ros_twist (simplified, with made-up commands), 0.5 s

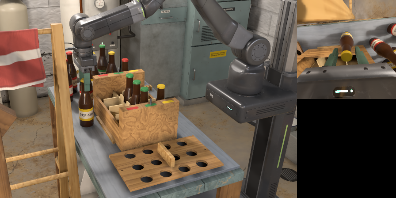R 719 -119 181, 0 0 -100, 0 -100 0, 48. Base. Camera 1050 1099 741, -39 -81 -44, -90 43 3

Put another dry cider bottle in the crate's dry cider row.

twist: {linear: {x: 0.000, y: 0.000, z: -0.001}, angular: {x: 0.00, y: 0.01, z: 0.00}}
gripper: {position: 0.000}
cmd_vel: {linear: {x: 0.000, y: 0.000}, angular: {z: 0.000}}
